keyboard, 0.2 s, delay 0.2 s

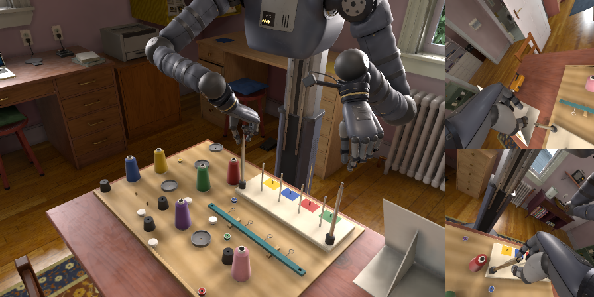R 61 522 915, 0 100 0, 92 0 39, 8, tips 14 31 125, 15 63 125, 6 43 74, -10 40 66, -21 39 59. L 287 437 653, 0 100 0, -9 0 100, 7, tips 15 -31 125, 16 -62 125, 7 -44 74, -10 -40 66, -21 -39 60. Base. Camera 746, 0 52 85, 100 1 0

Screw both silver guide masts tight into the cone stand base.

R> q12 L> d2 f28 w7 q5 z9
